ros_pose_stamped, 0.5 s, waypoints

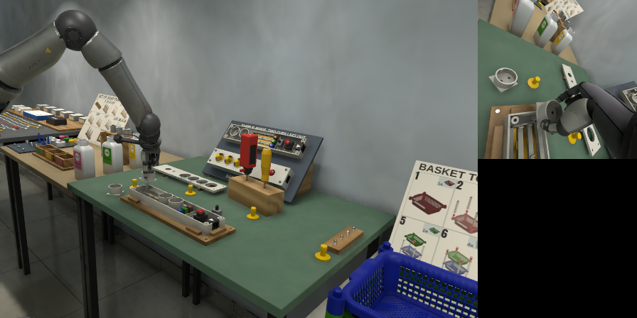R 462 -262 86, -5 5 -100, 72 70 0, 24, tips 13 14 105, 12 64 105, 6 38 53, -9 36 47. Base. Camera -147 -1194 433, 72 64 -26, 67 -74 5
pose: {position: {x: 0.4622, y: -0.2625, z: 0.0861}, orientation: {x: -0.390, y: -0.920, z: -0.015, w: 0.032}}
gripper: {position: 0.0239}
thumb: {thumb_x: 0.0125, thumb_y: 0.0145, thumb_z: 0.1046}
index: {index_x: 0.0122, index_y: 0.0640, index_z: 0.1052}
middle: {middle_x: 0.0055, middle_y: 0.0380, middle_z: 0.0530}
ring: {ring_x: -0.0086, ring_y: 0.0361, ring_z: 0.0466}
base: {forward: 0.0000, left: 0.0000, turn_left: 0.000}

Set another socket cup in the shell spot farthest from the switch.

pose: {position: {x: 0.4370, y: -0.3019, z: 0.0621}, orientation: {x: -0.374, y: -0.926, z: -0.015, w: 0.042}}
gripper: {position: 0.0086}
thumb: {thumb_x: 0.0136, thumb_y: 0.0287, thumb_z: 0.1024}
index: {index_x: 0.0137, index_y: 0.0508, index_z: 0.1026}
middle: {middle_x: 0.0056, middle_y: 0.0380, middle_z: 0.0530}
ring: {ring_x: -0.0086, ring_y: 0.0362, ring_z: 0.0465}
base: {forward: 0.0000, left: -0.0001, turn_left: 0.000}
